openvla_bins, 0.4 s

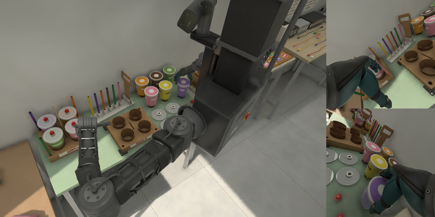R 138 -173 1546, -5 67 74, -99 -12 4, 81, tips 16 -1 125, 22 95 126, 3 95 125, -13 91 121. L -349 123 1115, -6 67 74, 48 67 -57, 89, tips 14 5 124, 24 -98 126, 6 -99 125, -10 -40 66. Base. Camera 1151, 6 -67 -74

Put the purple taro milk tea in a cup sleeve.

128 126 125 128 128 128 176 127 128 127 128 128 128 128 128 128 128 128 128 128 128 128 128 128 128 236 128 128 128 128 128 128 128 128 128 128 128 128 128 128 128
